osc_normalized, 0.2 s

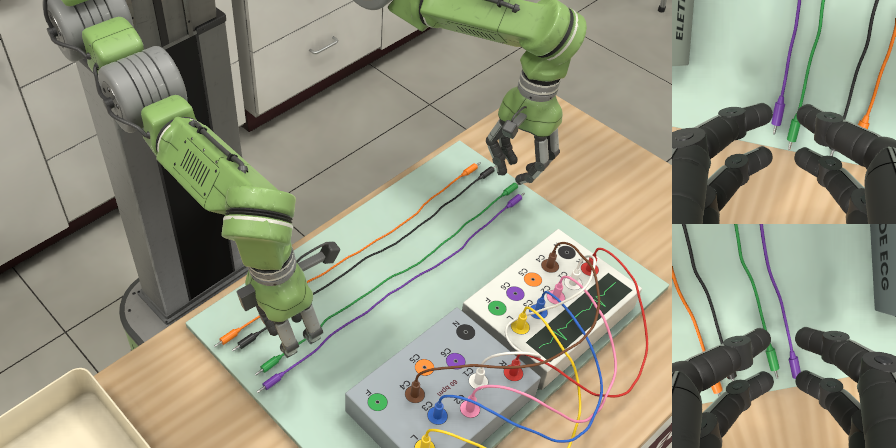R 572 -229 100, 2 11 -99, 98 -19 0, 17, tips 18 -17 146, 18 16 146, -18 16 147, -18 -16 147. L 573 252 99, 2 -10 -99, -98 -20 0, 17, tips 18 16 147, 18 -16 146, -18 -16 147, -18 16 147. Base. Camera 1128 -628 1082, -50 44 -75, 67 75 -1

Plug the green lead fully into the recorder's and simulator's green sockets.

[-0.084, -0.029, -0.160, -0.096, 0.010, 0.234, 0.73, 0.000, 0.000, 0.000, 0.000, 0.000, 0.000, 0.000, 0.000, 0.000, 0.000, 0.000, 0.000, -0.078, 0.038, -0.157, 0.102, 0.002, -0.226, 0.73, 0.000, 0.000, 0.000, 0.000, 0.000, 0.000, 0.000, 0.000, 0.000, 0.000, 0.000, 0.000, 0.000, 0.000, 0.000]
